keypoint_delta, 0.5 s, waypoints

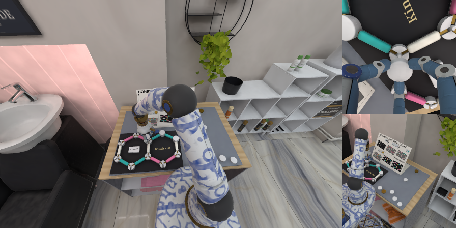R -161 666 410, 0 100 0, -83 0 -56, 34, tips 0 -23 145, 22 13 145, -23 14 146. Base. Head -4 47. Camera 748, 0 73 68, 100 0 0

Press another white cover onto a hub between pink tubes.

R415511541487500493511500510t500533480i460477467m542475466 E499500
